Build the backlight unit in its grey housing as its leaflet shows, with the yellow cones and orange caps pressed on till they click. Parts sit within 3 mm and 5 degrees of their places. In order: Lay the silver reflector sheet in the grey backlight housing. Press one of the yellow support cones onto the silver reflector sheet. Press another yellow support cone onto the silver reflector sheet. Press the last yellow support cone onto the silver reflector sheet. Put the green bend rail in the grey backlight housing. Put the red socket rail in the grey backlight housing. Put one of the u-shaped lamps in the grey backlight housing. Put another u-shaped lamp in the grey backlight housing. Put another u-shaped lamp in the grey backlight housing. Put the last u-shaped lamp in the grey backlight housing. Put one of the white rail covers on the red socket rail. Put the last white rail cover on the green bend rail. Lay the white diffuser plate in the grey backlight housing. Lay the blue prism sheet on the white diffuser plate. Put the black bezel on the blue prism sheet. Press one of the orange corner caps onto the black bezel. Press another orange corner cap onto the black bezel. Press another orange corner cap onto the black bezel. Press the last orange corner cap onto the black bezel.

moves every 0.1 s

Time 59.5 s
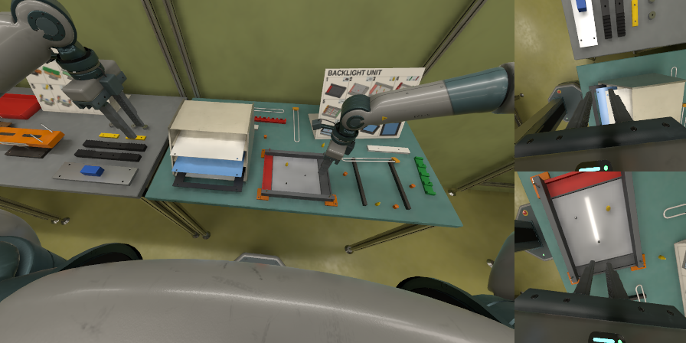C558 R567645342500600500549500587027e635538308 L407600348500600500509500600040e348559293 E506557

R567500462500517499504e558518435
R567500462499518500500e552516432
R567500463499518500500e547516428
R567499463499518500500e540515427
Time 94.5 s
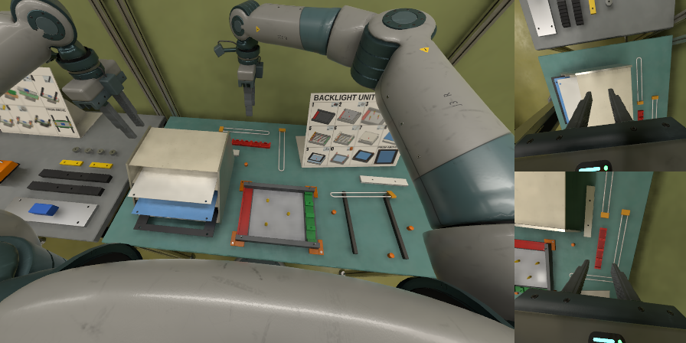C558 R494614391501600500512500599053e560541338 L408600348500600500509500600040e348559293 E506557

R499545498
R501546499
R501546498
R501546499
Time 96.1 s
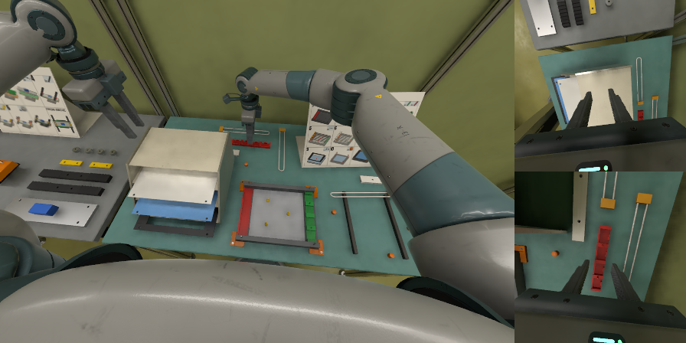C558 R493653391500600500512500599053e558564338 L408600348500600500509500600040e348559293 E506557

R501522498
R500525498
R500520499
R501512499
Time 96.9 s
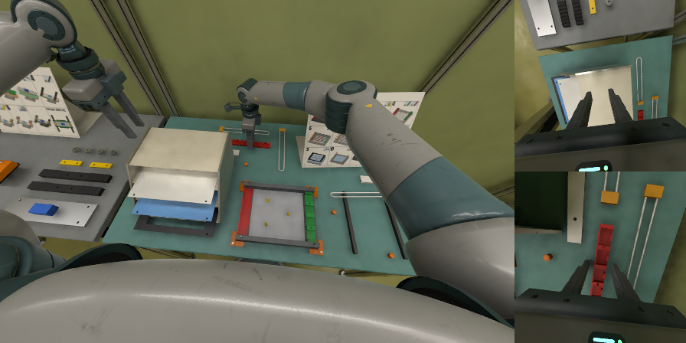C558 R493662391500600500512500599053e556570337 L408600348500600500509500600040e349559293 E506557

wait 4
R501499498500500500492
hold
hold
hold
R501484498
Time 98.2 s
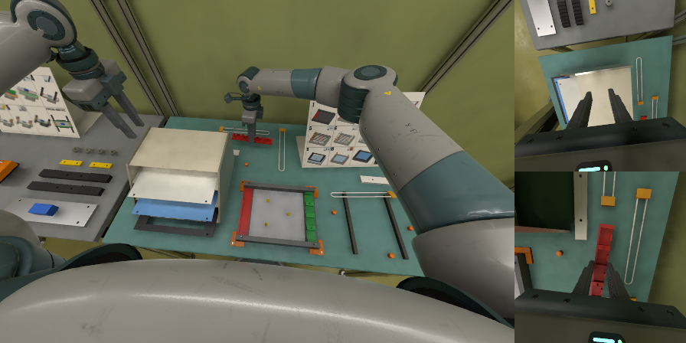C558 R496649388500600501520499598030e562562338 L408600348500600500509500600040e349559293 E506557

R529478449499529499500
R523491438498534499500e541483497 Le501502502
R513497433498536499500
R500498430497536499500
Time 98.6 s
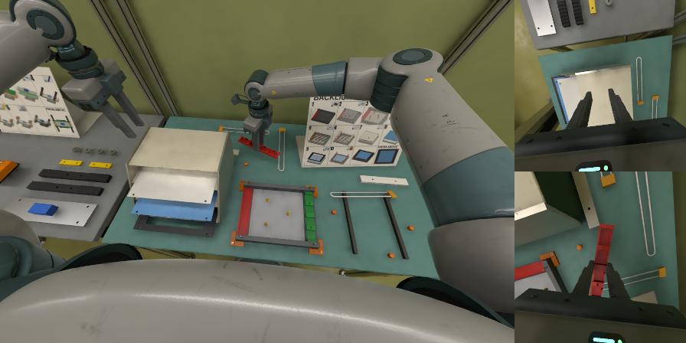C558 R502645369501600500554500584030e576554338 L408599348500600500509500600040e348559293 E506557

R492499429497535499500
R487499429497535499500
R486500429497535499500
R486500429497535499500
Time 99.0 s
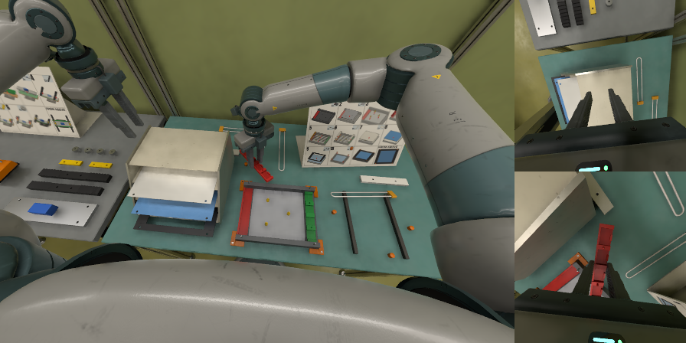C558 R499645349501600497580500560030e579552338 L408599348500600500509500600040e348559293 E506557

R486500429497535499500
R486500429497534499500
R485499429498534499500e481502502
R485499429498534499500
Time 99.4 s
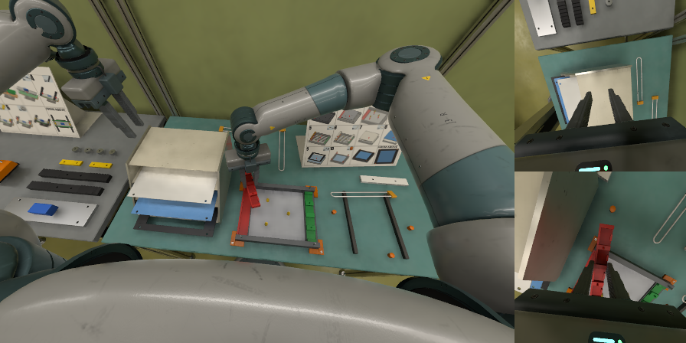C558 R494645324501600494598500521030e575553338 L408599348500600500509500600040e348559293 E506557

R486501433498533499500
R490510447498526500500
R494518465498518500500
R498518482
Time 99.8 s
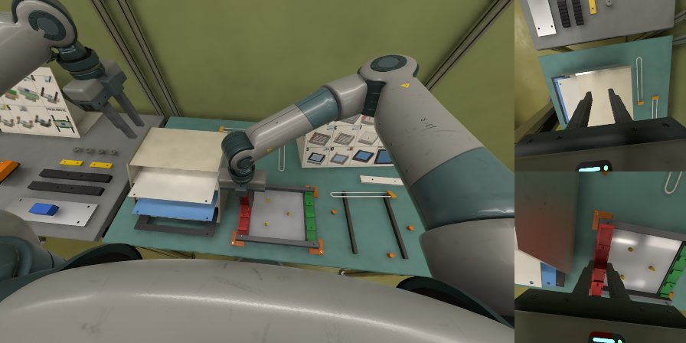C558 R491649308499600493600500493030e569558339 L408600348500600500509500600040e349559293 E506557

hold
hold
R500500498
hold
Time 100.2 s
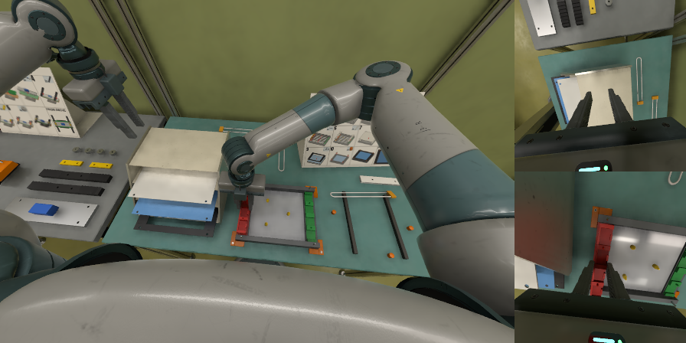C558 R490651307499600492600500491030e568560339 L408600348500600500509500600040e348559293 E506557

hold
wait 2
R502501500501500500500
R502503500
R502505500
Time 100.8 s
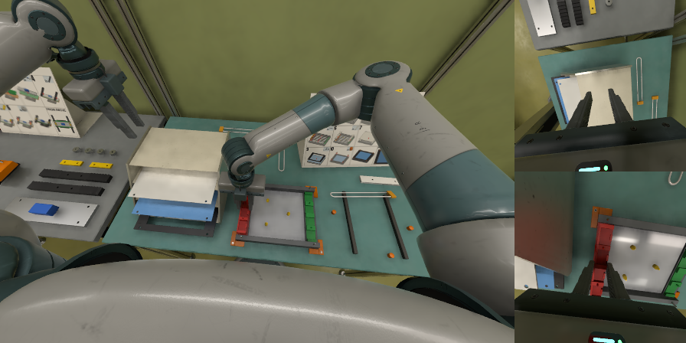C558 R490651307499600493600500491030e568561339 L408600348500600500509500600040e348559293 E506557

R502506500501500500500
R502506501502500500500
R502506501504500500500
R501505501506499500500
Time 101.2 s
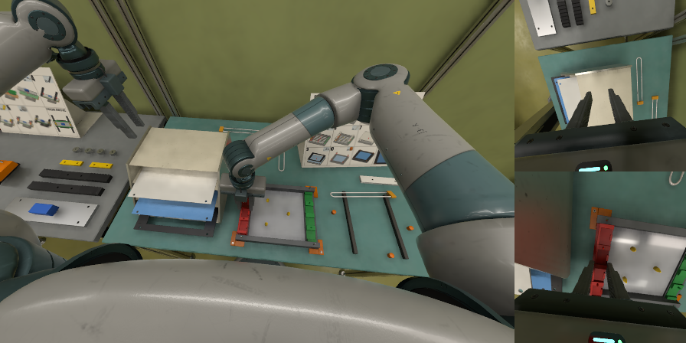C558 R491653307499600494600500491030e568562338 L408600348500600500509500600040e348559293 E506557

R501505500507499500500
R501506499
R501506499503500500500
R501506499
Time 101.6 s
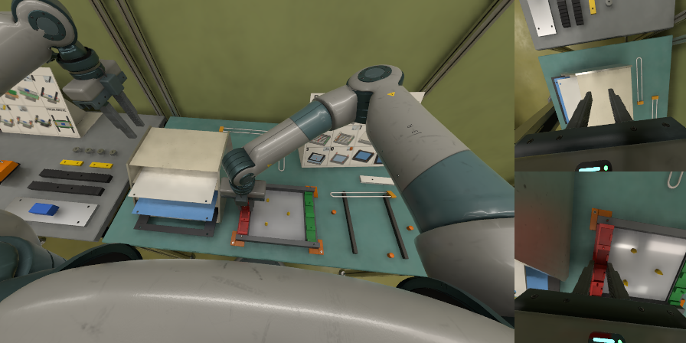C558 R491656308500600501600500492030e566563339 L408600348500600500509500600040e349559293 E506557

R501506499e498501500
R501506499e498501500
R501506499e499502500
R501507499
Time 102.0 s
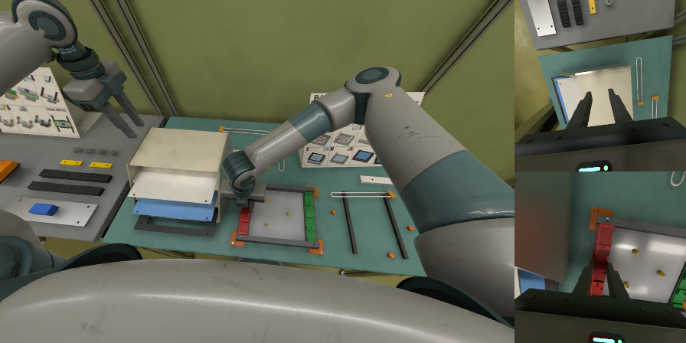C558 R491658308500600501600500492030e565563339 L408600348500600500509500600040e349559293 E506557

R500507499
R500507499
R500505499
R501503499
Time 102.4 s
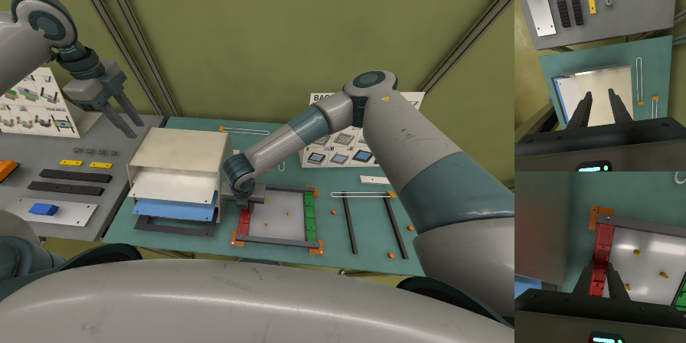C558 R491660308500600501600500492030e565565338 L408600348500600500509500600040e349559293 E506557

hold
hold
R501500499501500500514
R501500499501500500508
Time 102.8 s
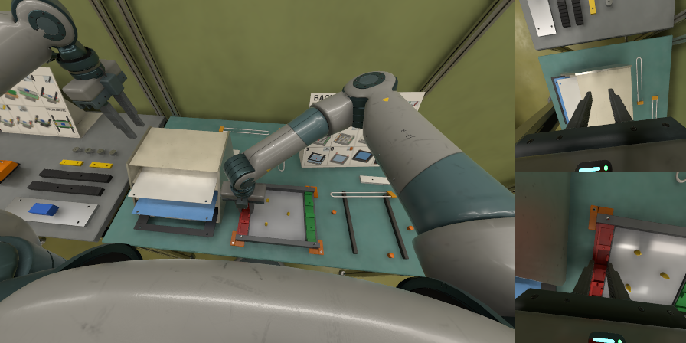C558 R491661308499600500600501492030e565566338 L408600348500600500509500600040e349559293 E506557

hold
hold
R501497499
R501485499
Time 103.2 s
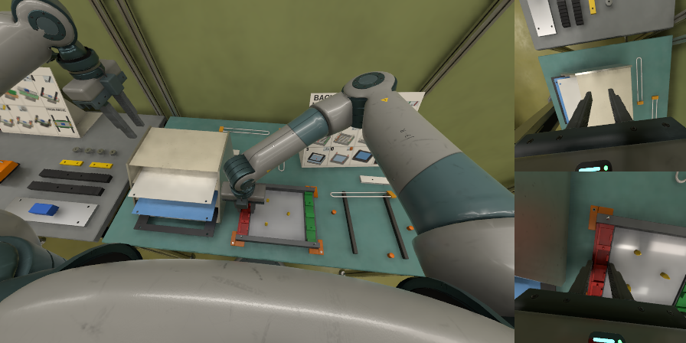C558 R491661308500600501600501492038e565566338 L408600348500600500509500600040e349559293 E506557

R503471499500501500500
R514459501499505499500
R529456503498510498500e531466500
R547467505496517497500e547473496
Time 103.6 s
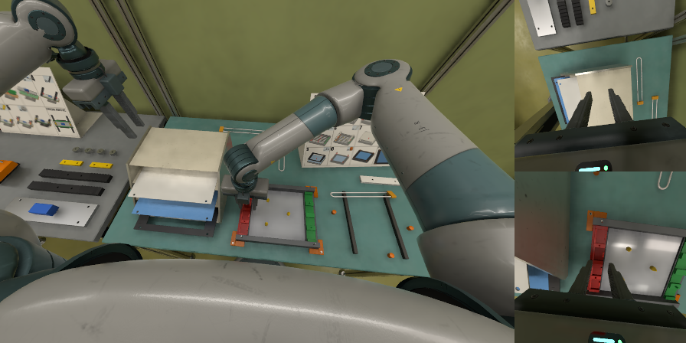C558 R494650308500600500599500487038e569558339 L408600348500600500509500600040e349559293 E506557

R560482506495521496500e560484492
R567493507494524496500e569493487
R570498508493525496500e572497482
R570499508493526495500e572497479
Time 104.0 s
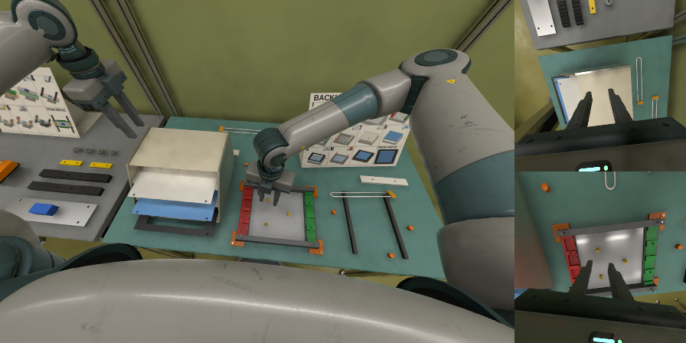C558 R514646311503600494593495463038e590554335 L408600348500600500509500600040e348559293 E506557

R570499508493526495500e569496473
R570499508494526495500e568496469
R570499508494526495500e565495466
R569500507494525495500e563497463
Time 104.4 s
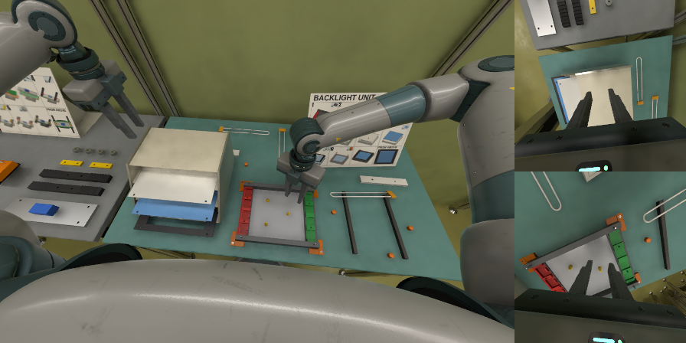C558 R537646314505599485578486438038e614552326 L407600348500600500509500600040e348559293 E506557

R569499508494525495500e558494461
R569499508494525495500
R569499508494526495500
R569499508494526495500
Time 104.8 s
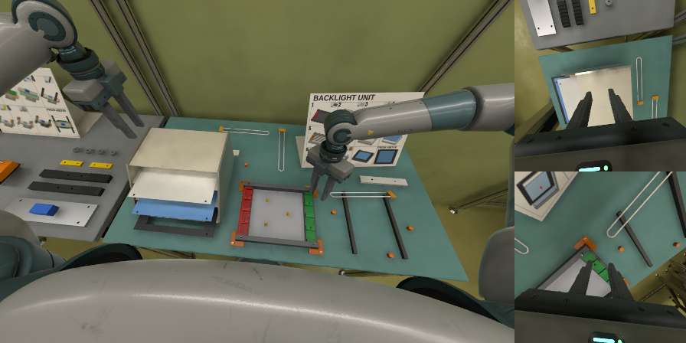C558 R559646317505597477556478420038e633551312 L407600348500600500509500600040e348559293 E506557

R569499507494526495500
R569499507494525495500
R568499508494525495500e532497461 Le501500502
R568499508494525495500
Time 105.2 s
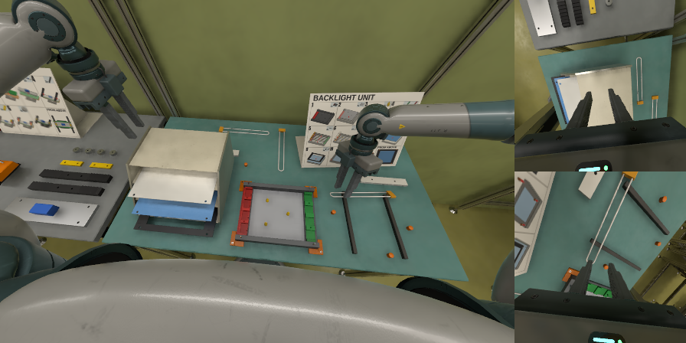C558 R578646320502595470533471410038e646551298 L407600348500600500509500600040e348559293 E506557

R565500508494524495500
R550510506496519496500
R532520503497512497500
R515520501
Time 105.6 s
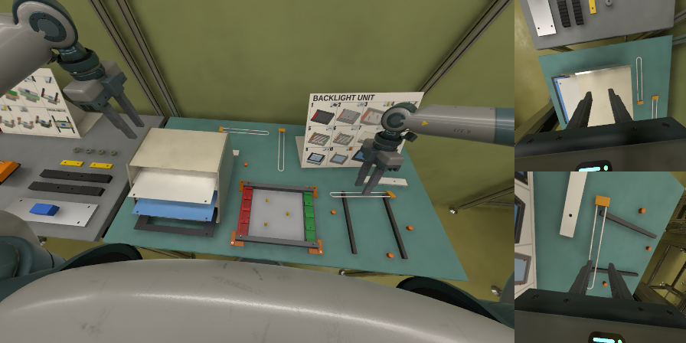C558 R598648323497593463506464407038e652552289 L407600348500600500509500600040e347559293 E506557

R506512500500502499500
hold
hold
hold
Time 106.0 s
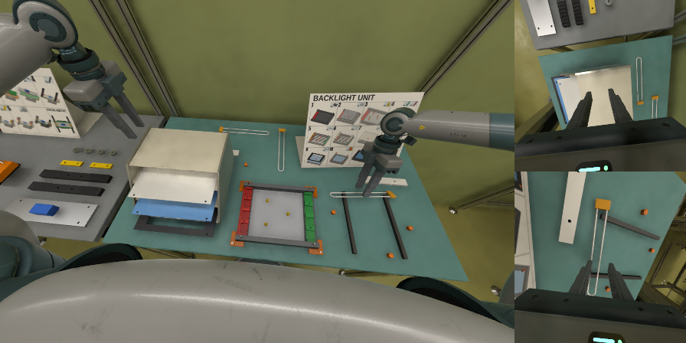C558 R600652323497593463504463407038e653554289 L407600348500600500509500600040e348559293 E506557

hold
hold
hold
R498499500
hold
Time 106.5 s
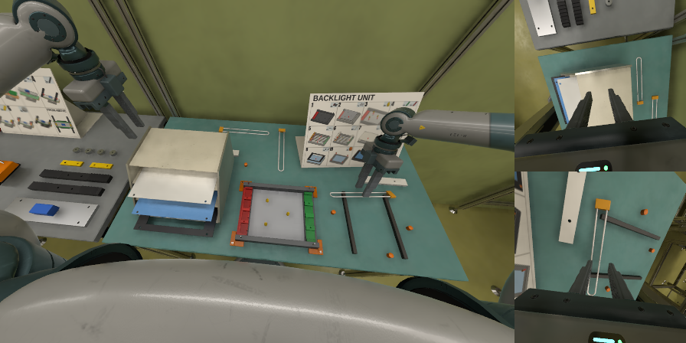C558 R600652323497593463504463407038e652554289 L407600348500600500509500600040e348559293 E506557

hold
hold
hold
R501510499
R501519499500499500500
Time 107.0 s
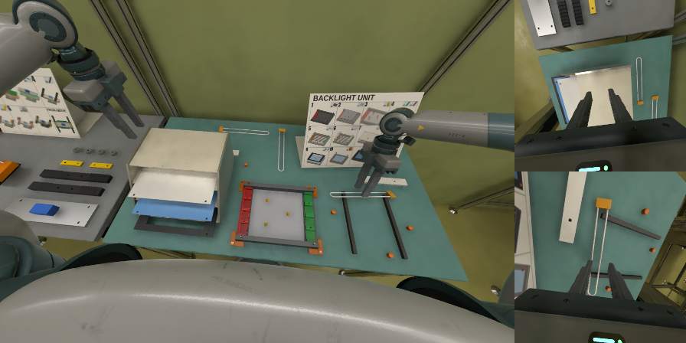C558 R599653323497593463504463407038e652554289 L407600348500600500509500600040e348559293 E506557

R502526498
R501525499
R501517499
hold
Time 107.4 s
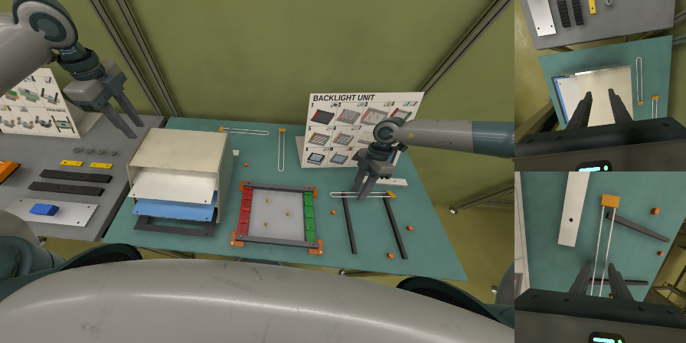C558 R600660323498593463505463407038e651558291 L407600348500600500509500600040e348559293 E506557

hold
hold
R500499499500500500484
hold
hold
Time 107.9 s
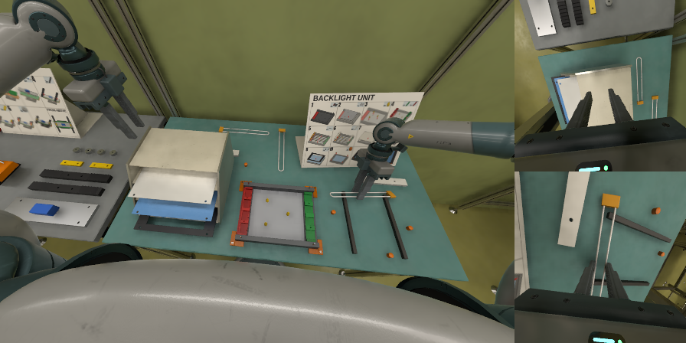C558 R600661323498593463505463407026e651558291 L407600348500600500509500600040e348559293 E506557

hold
hold
R500499499501500500495
hold
hold
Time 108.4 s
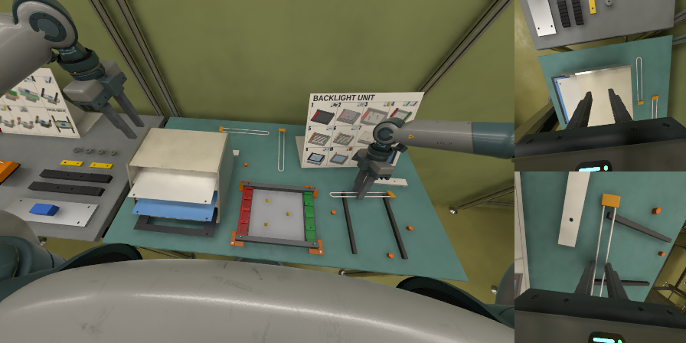C558 R600661323498593464505464407026e651558291 L407600348500600500509500600040e348559293 E506557

hold
R500484499500499501500e500490501
R498468499500497501500
R490457499501487501500
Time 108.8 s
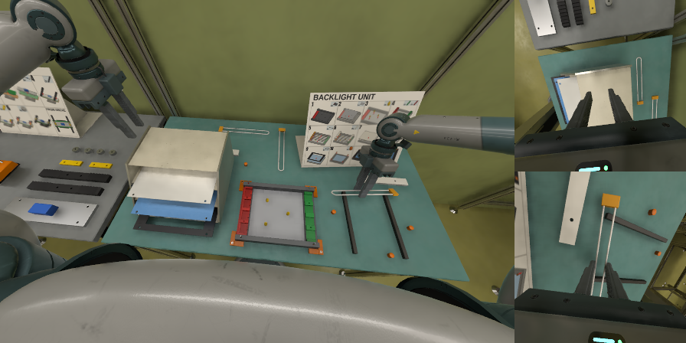C558 R600656323497593464506464407026e652555290 L407599348500600500509500600040e348559293 E506557

R480458498502475502500
R473470498503465503500
R469482499504460503500
R468493499504459503500
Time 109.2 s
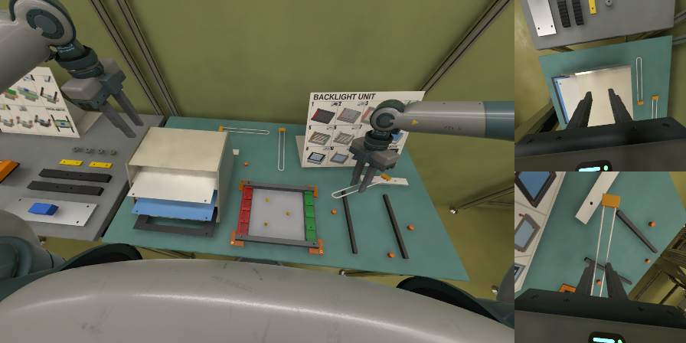C558 R592645323506594468537468413026e649549294 L407599348500600500509500600040e348559293 E506557

R467497500504458504500e476496530
R466499500504458504500
R466500500504458505500
R465500500504458505500
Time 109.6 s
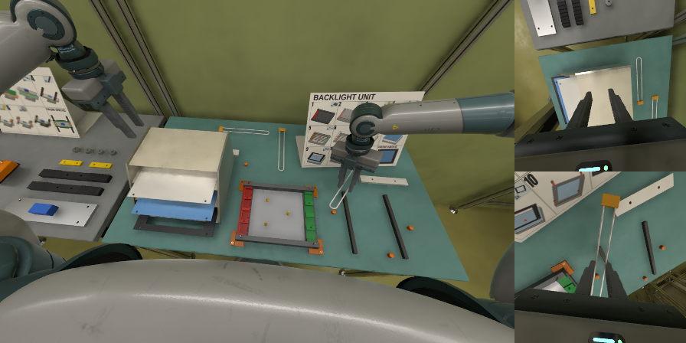C558 R581645323516596477574473439026e642548303 L407599348500600500509500600040e348559293 E506557

R465500500504458505500
R464500500503458505500e475498525
R464500499502458505500e475497524
R463500499501457505500e473497524
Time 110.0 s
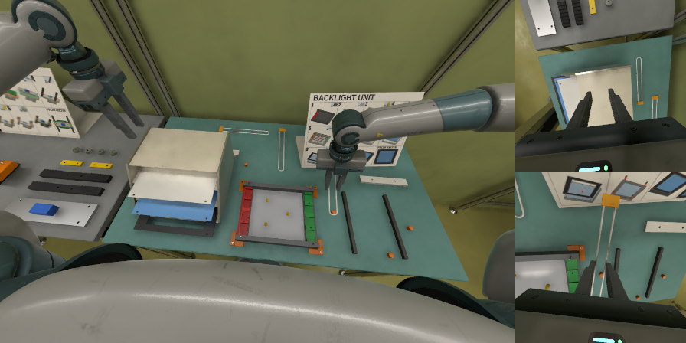C558 R570645323519598489596479480026e634548311 L407600348500600500509500600040e348559293 E506557

R462500499501457506500e475499521
R461500499500456506500
R461499499500456506500
R461499499499456506500
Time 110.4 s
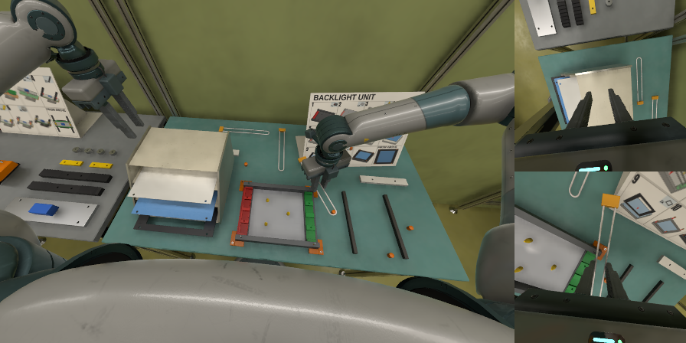C558 R557645323516599498595485528026e625548318 L407600348500600500509500600040e348559293 E506557

R461499498498456506500e476498517
R461499498497456506500e473496517
R461499497497455506500
R461500497497455506500
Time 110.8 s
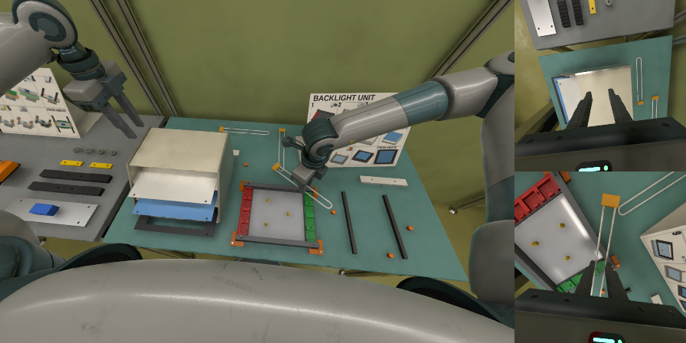C558 R543646323509600502565493576026e616548324 L407600348500600500509500600040e348559293 E506557

R461501496497455506500
R460503496497455506500
R462508496497458505500e473505514
R471519497498468504500e475511512
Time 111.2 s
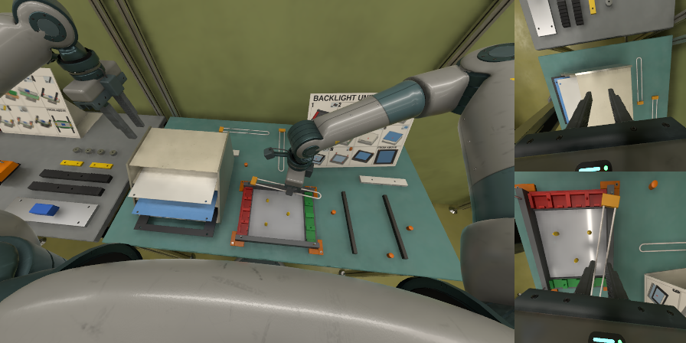C558 R530647322502600501521499598026e608548329 L407600348500600500509500600040e348559293 E506557

R482528498498479503500e483519508
R492524498
hold
R501504499
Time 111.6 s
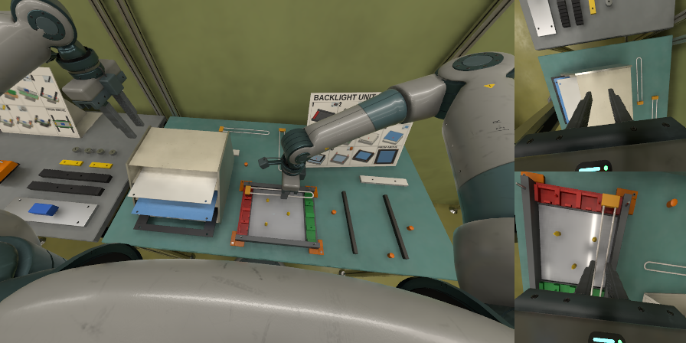C558 R526654322500600500508500600026e604553330 L408600348500600500509500600040e348559293 E506557

hold
hold
hold
hold
hold
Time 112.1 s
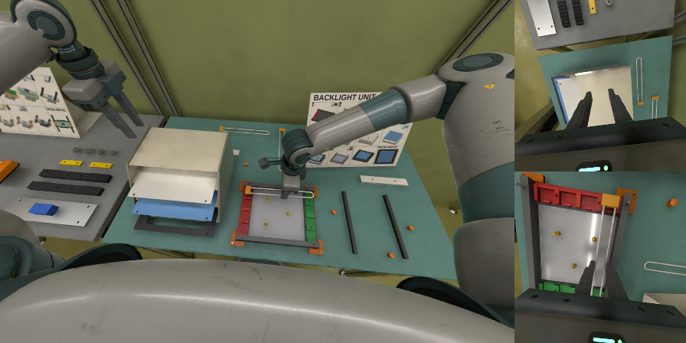C558 R527654322500600500509500600026e604553330 L407600348500600500509500600040e348559293 E506557

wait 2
R501500498
R501503498
R501505498
R501507499500500501500
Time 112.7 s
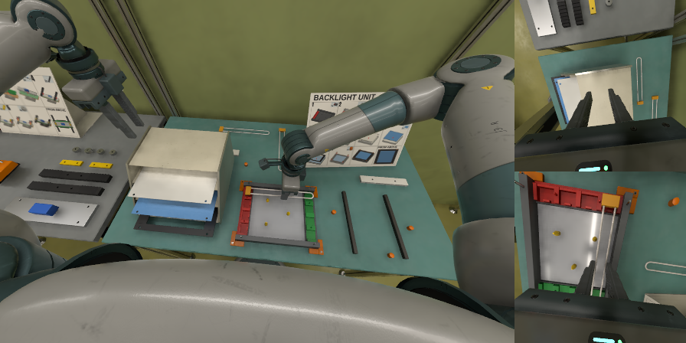C558 R527655322500600500509500600026e604554330 L407600348500600500509500600040e348559293 E506557

R501507499
R501507499
R501506499
R501506499
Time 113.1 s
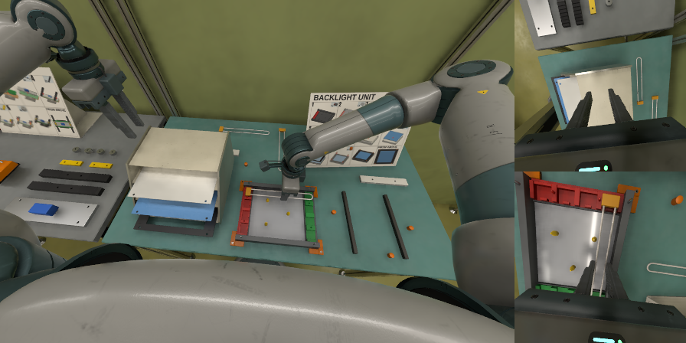C558 R527658322500600499509501600026e604556330 L407600348500600500509500600040e348559293 E506557

R500506499
R500507499
R500507499
R501507499
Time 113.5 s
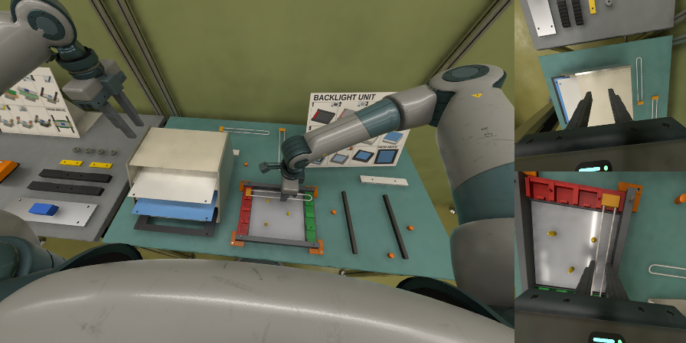C558 R527660322500600499509501600026e604558330 L407600348500600500509500600040e348559293 E506557

R501505499
hold
hold
hold
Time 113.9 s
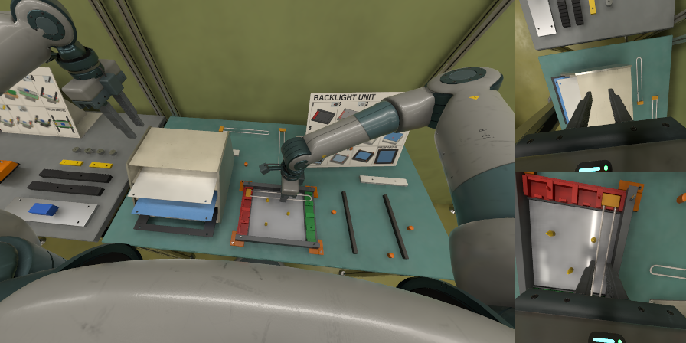C558 R527661322499600500509500600026e604559330 L407600348500600500509500600040e348559293 E506557

R501500499500500500514 L508502514500500500505
R501497499500500500504 L516505530500500500504e517500529
R501484501 L525510548e527500543
R503467502 L529512559e533496548
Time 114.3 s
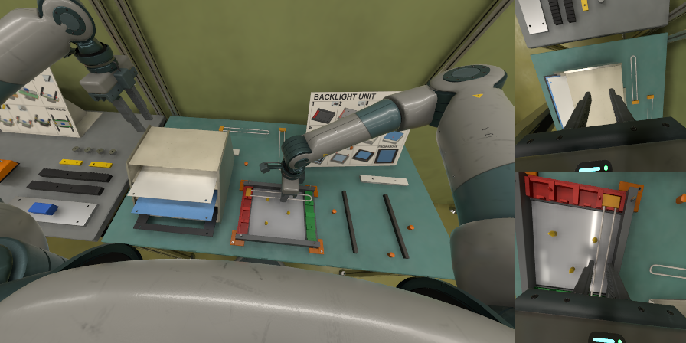C558 R527659322499600499509501600030e604558330 L412601358501600500509500600044e352559300 E506557

R512451501 L531515562e537498549
R524444499 L530518561501500501505e540502548
R541446500 L529523558e540507544
R553454501500500500503 L528528554
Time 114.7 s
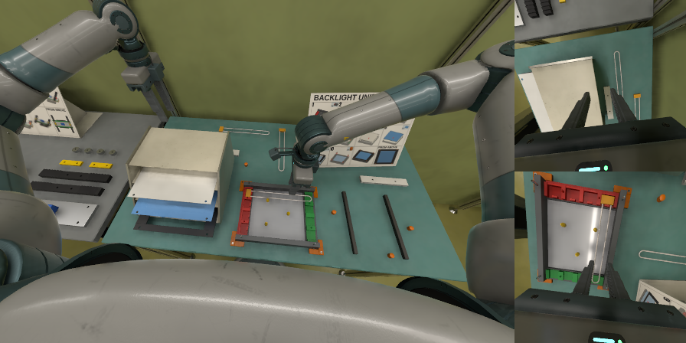C558 R533644322499600500509500600030e612545326 L420607376500600499509501600049e364559315 E506557

R562461503e560468456 L525535549
R566464503500500499503 L522541542
R567465503 L517547534
R566466502 L513551526
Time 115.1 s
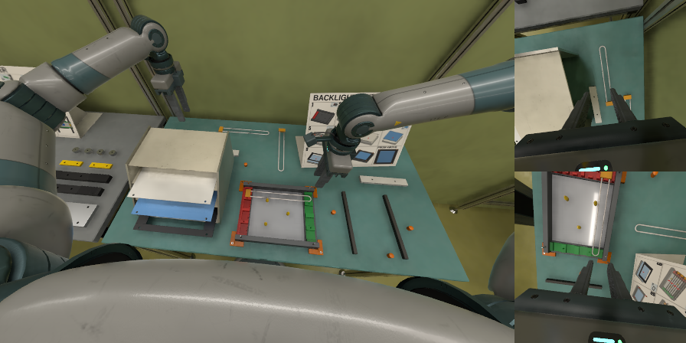C558 R555631324499600500509500600034e632536310 L428622392500600499509501600049e375564325 E506557

R566466503e553487439 L509552519
R566466503e547488438 L507553513
R566466503e541491439 L504553508
R566466503500500499504e536495440 L502552505
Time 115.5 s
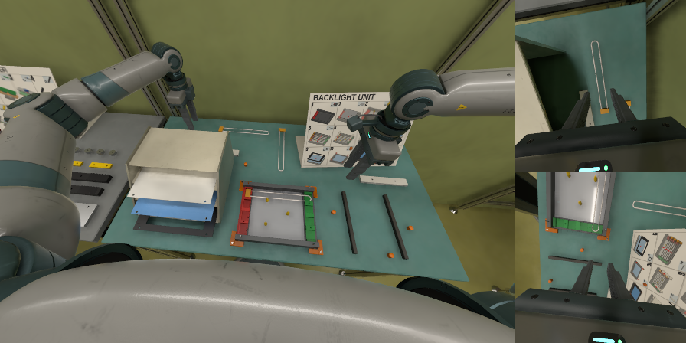C558 R577619325499600500509500600034e649532290 L430639397500600499509501600049e380572328 E506557

R565466503 L501550502
R566466504 L500545500
R566465503 L500531499
R565465503
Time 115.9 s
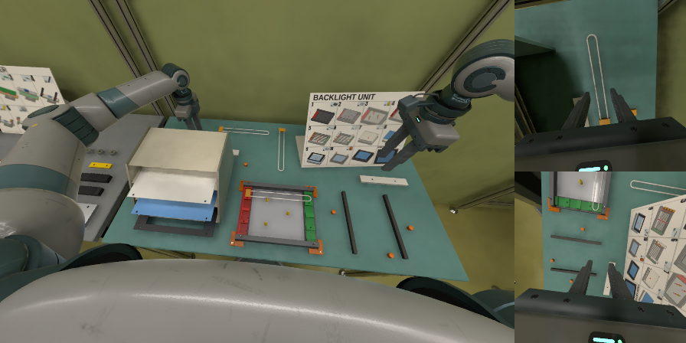C558 R598608327499600501508500600038e659533270 L430653398500600500509500600049e382579327 E506557

R562467503e513504463
R555471503500501499505
R538480502
R520489501499500498496
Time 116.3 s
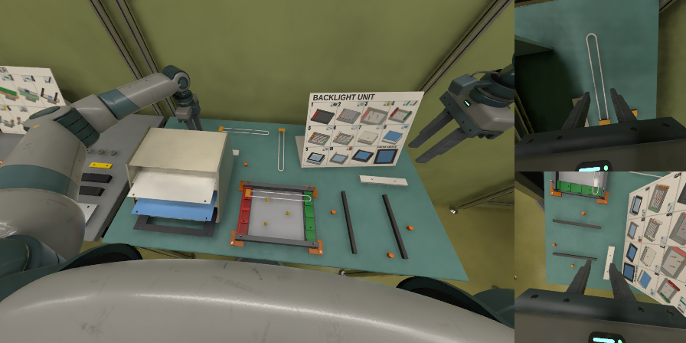C558 R615600328499600501509500600043e664535258 L430654398500600500509500600049e382580327 E506557

hold
hold
R499499499500500499500
hold
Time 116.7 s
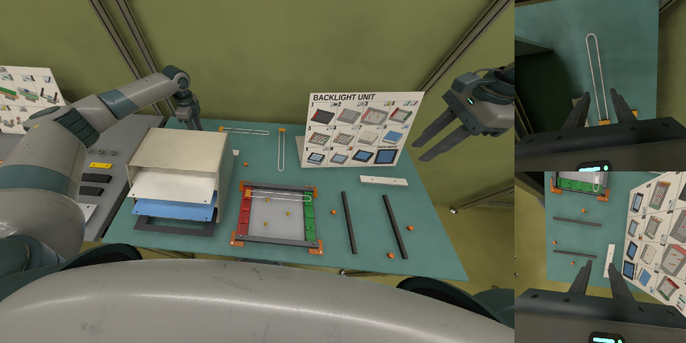C558 R616600328500600500509500600039e664535258 L430654398500600500509500600049e382580327 E506557

hold
R500499499
hold
hold
hold
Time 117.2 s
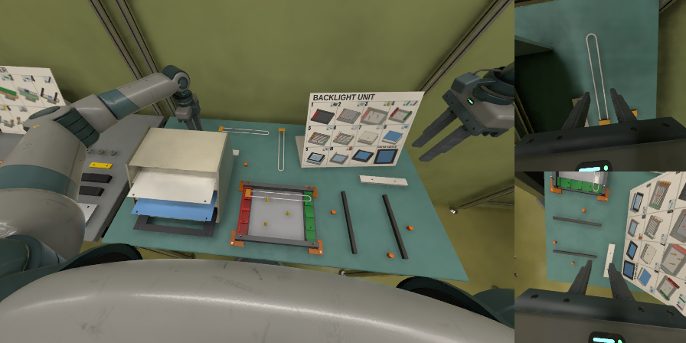C558 R616600328500600500509500600039e664535258 L430654398500600500509500600049e382580327 E506557

hold
R498499499 L498499499
hold
hold
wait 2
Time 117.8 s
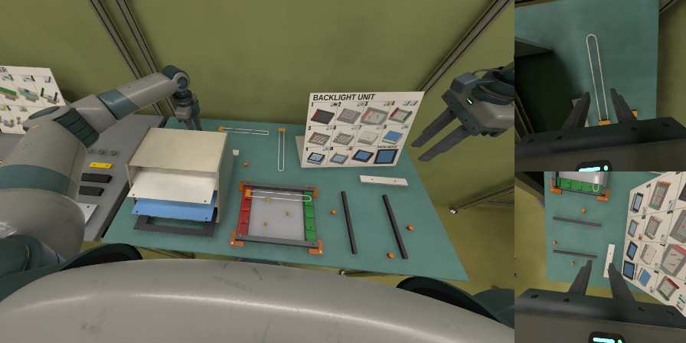C558 R615600328500600500509500600039e664535258 L430654398500600500509500600049e382580327 E506557

L500509498
L500520497
L501527497
L500526498
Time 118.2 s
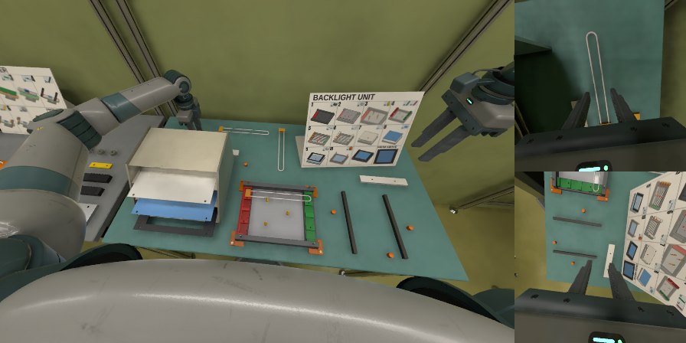C558 R615600328500600500509500600039e664535258 L430659397500600500509500600049e382582327 E506557

L500517499
L499508499
L500502499
hold
